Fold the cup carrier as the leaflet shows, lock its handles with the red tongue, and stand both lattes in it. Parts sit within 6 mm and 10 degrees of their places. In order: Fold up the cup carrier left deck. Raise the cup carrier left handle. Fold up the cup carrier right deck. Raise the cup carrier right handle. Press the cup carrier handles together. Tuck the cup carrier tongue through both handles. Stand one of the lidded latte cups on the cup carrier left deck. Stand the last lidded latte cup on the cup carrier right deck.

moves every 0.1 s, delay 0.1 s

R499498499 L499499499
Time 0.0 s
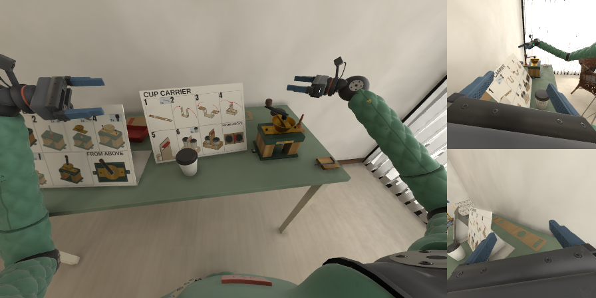C544 R573560414417510556556499583110e668612283 L412546353593511536531531410110e348646268

R500497499 L499498499
R500494498e498498503 L499495498e501496501
R499490498e498493503 L499490498e502492501
R499485498e497488504 L499486498e502487501
R499482499e497485504 L499483499e501484501
R499479499e497482504 L499479499e501481502
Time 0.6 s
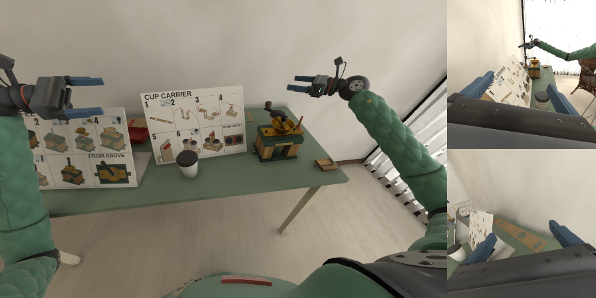C544 R573560414417510556556500583110e668612283 L412545353593511536531531410110e348646268

R500475499e498479505 L499475499e500477503
R500471498e498478506 L499472498e499475504
R499472498e498478506 L499474498e499476504
R499476499e498480505 L499477499e501479502
R499478499e497481504 L499479499e502480501
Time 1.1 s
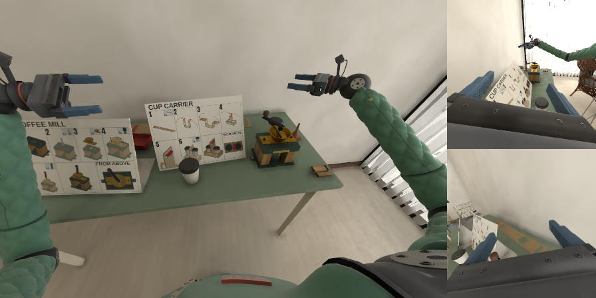C544 R573558414417510556556499583110e668611283 L412544353593511536531530410110e347644269

R499478499e497481504 L499478499e502480501
R499478498e497482504 L499478498e501480502
R499478498e497482504 L499479498e501481501
R499477498e497481504 L499479499e501480501
R499477499e497481504 L499478499e501479502
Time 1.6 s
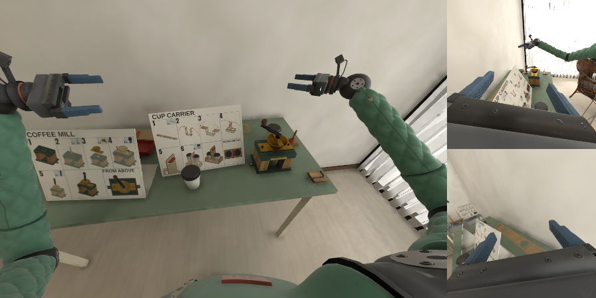C544 R573559414417510556556500583110e668611283 L412544353593511536531530410110e347644269

R500478499e497481504 L499478498e501479502
R500477498e497481504 L499477498e501479502
R499478498e497481504 L499478499e502480502
R499477498e497480505 L499478499e502479502
R499476499e497480505 L499478498e501479502
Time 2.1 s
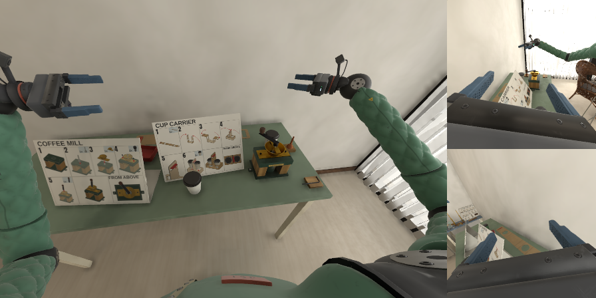C544 R573559414417510556556500583110e668611283 L412544353593511536531531410110e347644269

R499478499e497482505 L498479498e501480501
R499478498e497481504 L498478498e501480502
R499477498e497481504 L499478499e501479502
R499478498e497482505 L499479499e501480502
R499479498e497483505 L499479498e501481502
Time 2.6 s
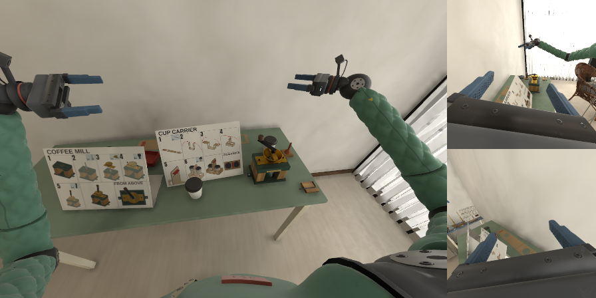C544 R573559414417510556556500583110e668611283 L412544353593511536531531410110e347644269

R499479499e497483505 L499480498e502481502
R500479499e497482505 L499480498e502481502
R500479498e497482504 L499479499e502480502
R499478498e497482504 L499478498e501479502
R499477498e497481505 L499478498e501480502
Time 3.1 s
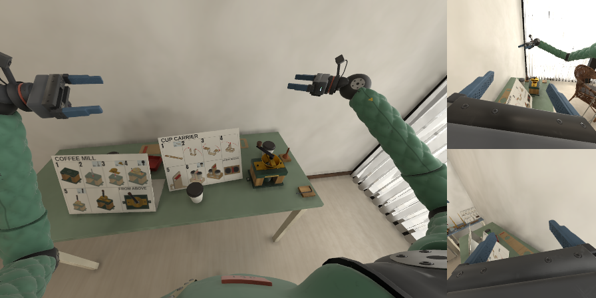C544 R573559414417510556556500583110e668611282 L412544353593511536531530410110e347645268

R499479498e497482505 L498480498e502481502
R499482498e496484504 L498483499e503483500
R499487498e495489503 L499487499e503487499
R499491498e496493504 L499491498e502491500
R499495499
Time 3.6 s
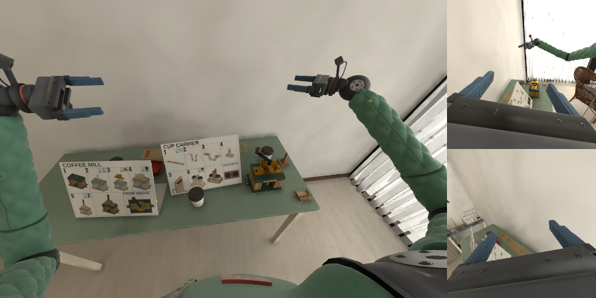C544 R573560414417510556556500583110e668612282 L412545353593511536531531410110e348646268

hold
hold
hold
hold
hold
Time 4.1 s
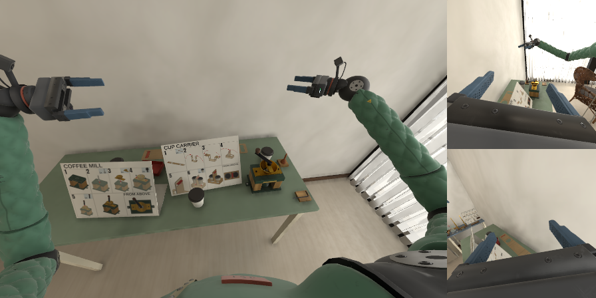C544 R573560414417510556556500583110e668612282 L412546352593511536531530410110e348646267

B502505500
B505513499
B509523497
B513532497
B516541496
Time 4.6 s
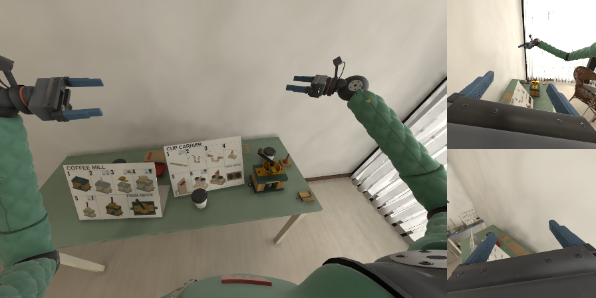C544 R571561414417510556556500583110e667611283 L410545353593512536531531410110e347646267

B519548496
B521554495
B522558495
L501498498 B523559495
B524560495
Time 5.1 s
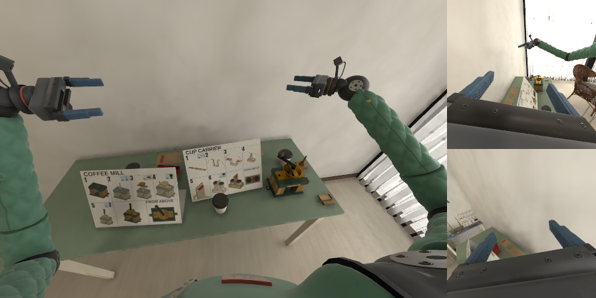C544 R572560414417510556556500583110e671611282 L411546353593511536531530410110e351646266

B522558495
B521555495
B520550496
B517544497
B514536497
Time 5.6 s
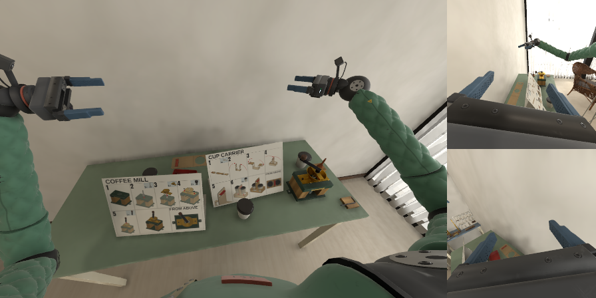C544 R573560414417510556556499583110e672611281 L412546352593511536531530410110e351646266

B511526497
B506516499
hold
hold
hold
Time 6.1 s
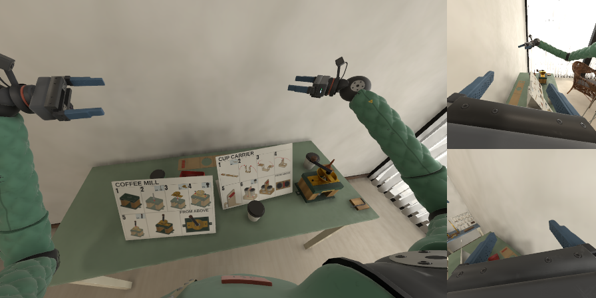C544 R574560413418510556556499583110e670612281 L413546352593511536531530410110e349645267

hold
hold
hold
hold
hold
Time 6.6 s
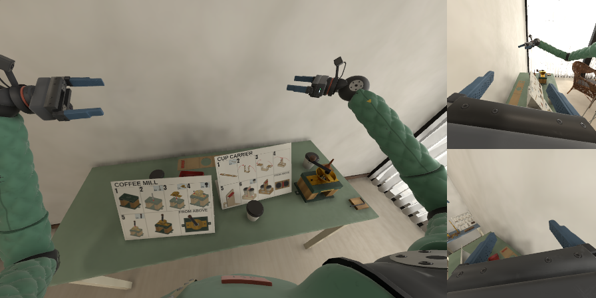C544 R573560414417510556556500583110e668611282 L412546353593511536531530410110e348646267

hold
hold
Le498498500
Le485490490
Le473481480
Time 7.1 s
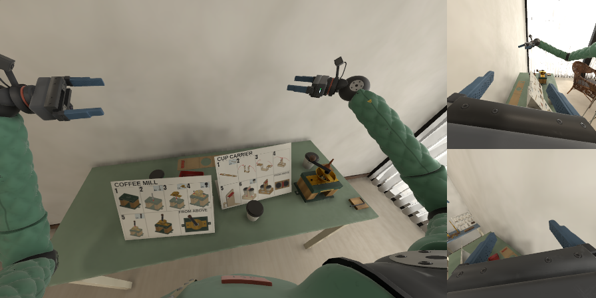C544 R573560414417510556556500583110e668612282 L412545352593511536531531410110e347645267

Le469477477
Le469474478
Le471473479
Le472471480
Le474470481
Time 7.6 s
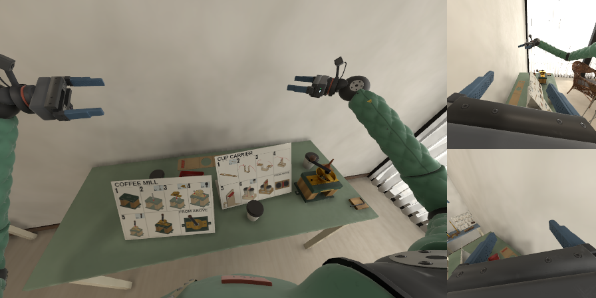C544 R573560414417510556556499583110e668612282 L412546353593511536531531410110e331633254

Le476470482
Le477468482
Le479468484
Le481468486
Le482467487
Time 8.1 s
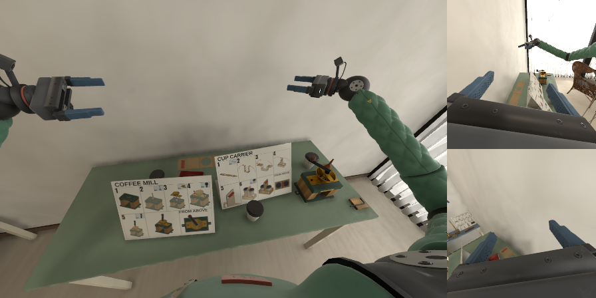C544 R573560414417510556556499583110e668612282 L412546353593511536531531410110e317615243

Le484468489
Le485467489
Le487468491
Le489469492
Le490470493
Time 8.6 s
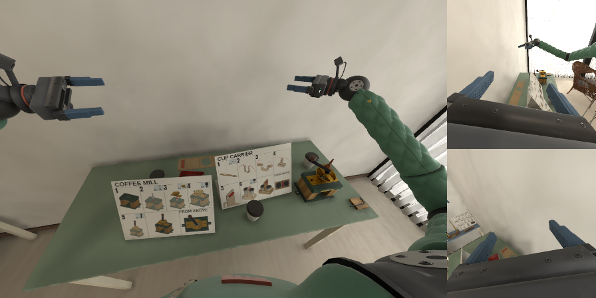C544 R573560414417510556556499583110e668612282 L412546353593511536531530410110e307596234

Le492472495
Le493473496
Le494475497
Le495477498
Le497481501
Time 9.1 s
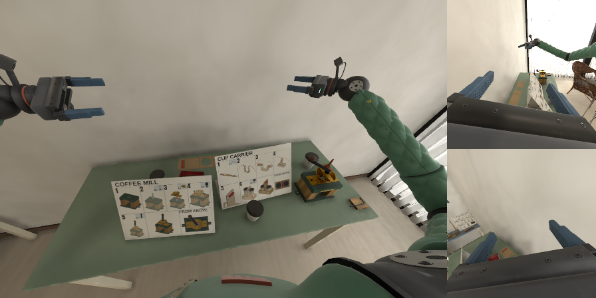C544 R573560414417510556556499583110e668612282 L412546353593511536531530410110e302578228

Le497483500
Le498485501
Le499488503
Le499490503
Le499492503
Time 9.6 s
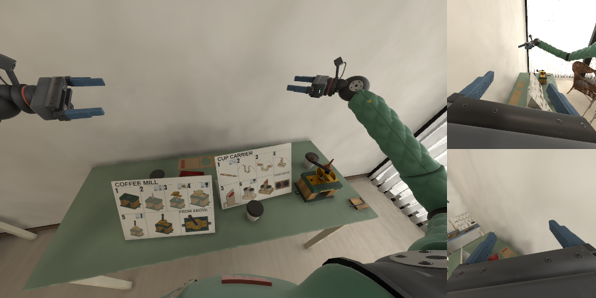C544 R573560414417510556556499583110e668612283 L412546353593511536531530410110e300566226

Le500494505
Le500496505
Le500497505
hold
hold
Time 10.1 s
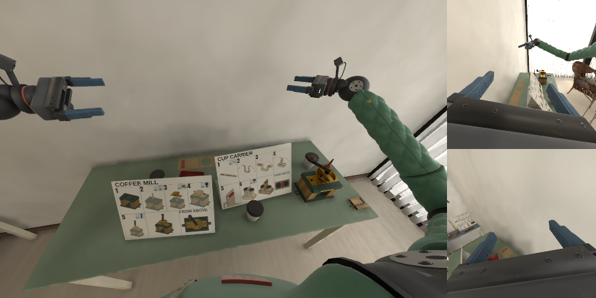C544 R573560414417510556556499583110e668612282 L412546353593511536531530410110e300560224

hold
hold
Re506487501
Re514473499
Re515469498 Le500502506
Re512472499
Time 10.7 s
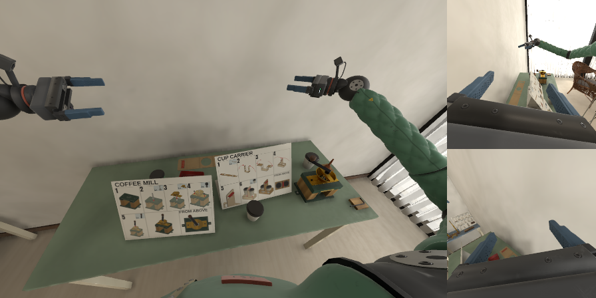C544 R573560414417510556556499583110e672605281 L412546353593511536531530410110e300559224

Re511473499
Re509475501
Re507476502
Re506478502
Re505479502
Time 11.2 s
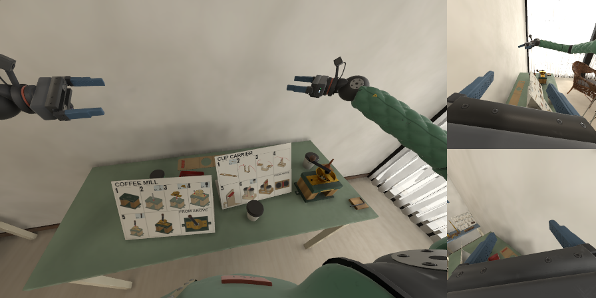C544 R573560414418510556556499583110e679589278 L412546353593511536531530410110e299559224

Re504482502
Re503484503
R500499498e502485504
Re502486503
Re501487504
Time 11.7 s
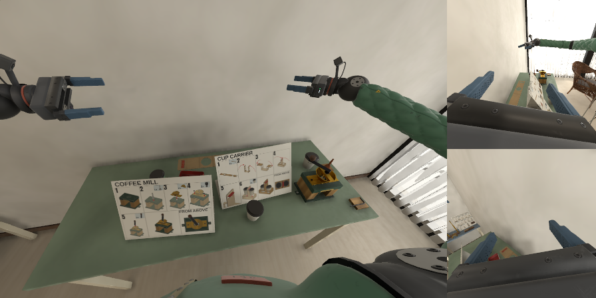C544 R573560414417510556556499583110e683576277 L412545353593511536531531410110e299559224

Re501490503
Re500492504
Re500492504
Re499494505
Re499494505
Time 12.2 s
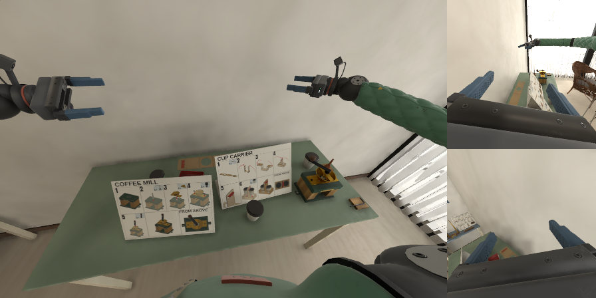C544 R573560414418510556556499583110e684568276 L412545353593511536531530410110e299559224

Re499494505
Re499495505
hold
Re499495505
hold
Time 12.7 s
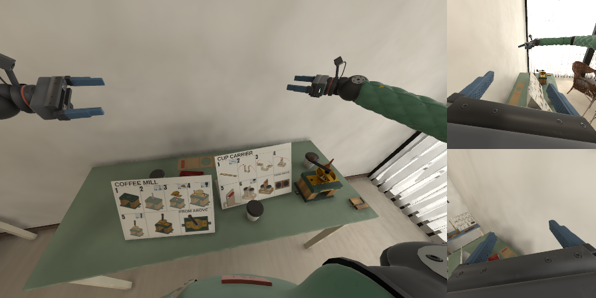C544 R573560414417510556556500583110e685563276 L412545353593511536531530410110e299559224

Re499495505
hold
Re499496505
hold
Re499496506
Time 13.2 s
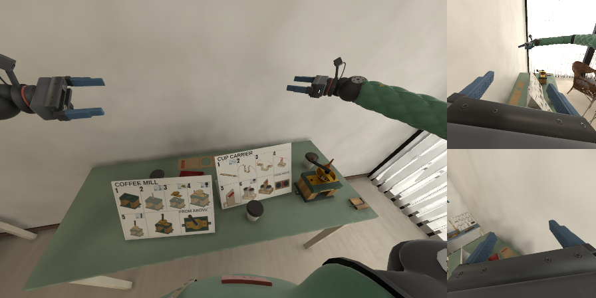C544 R573560414418510556556499583110e685559276 L412546353593511536531531410110e299559224

hold
Re499496506
hold
Re499496506
hold
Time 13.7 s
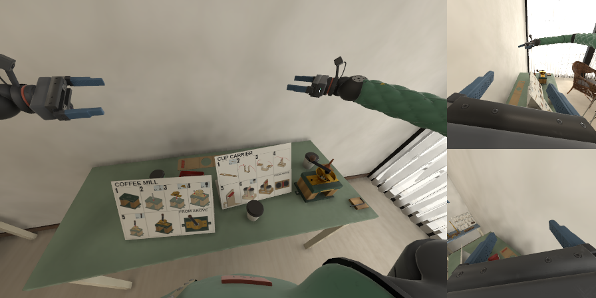C544 R573560414417510556556499583110e685556276 L412546353593511536531531410110e299559224

Re498496506 Le500505507
hold
Re498496506 Le500506507
hold
Re498495506 Le500505507
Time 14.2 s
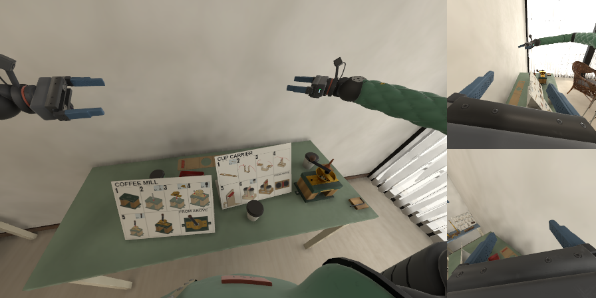C544 R573560414418510556556499583110e685553276 L412546353593511536531530410110e299558224

hold
Re498495506 Le500506506
hold
Re498494506 Le500506507
hold
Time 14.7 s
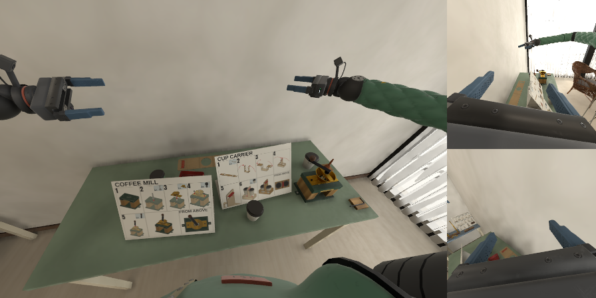C544 R573561414418510556556500583110e685551276 L412546353593511536531530410110e299559224

Re498494506 Le500507506
hold
hold
hold
hold
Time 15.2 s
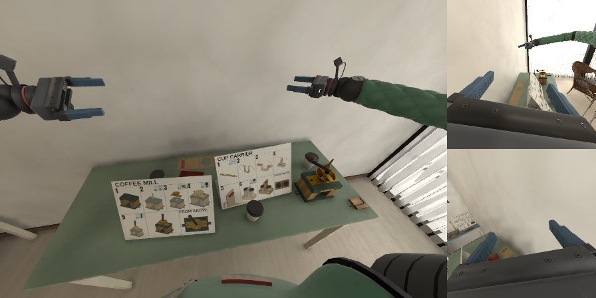C544 R573561414418510556556499583110e685549276 L412546353593511536531531410110e299559224

R501502500497500500460 L503504503496499499500
R503507501493500499460 L507510508492497498500
R505511503490499499460 L510516514489495497500
R506513505488499499460 L512519517486494496500e502516524
R506516505486500498460 L513521518485494495500e503513527
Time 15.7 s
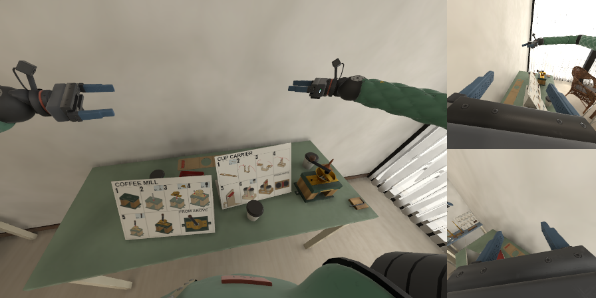C544 R575565416417517553555509583070e685549277 L416551358591513539536517408110e300563229

R507516504485500498460 L515523519484494495500
R507516504485499498460 L514523519483493496500
R506516504485500498460e494489515 L514523519483493496500
R503517503485501499500 L514523519483493496500
R500516503486503499500 L514523519483493495500
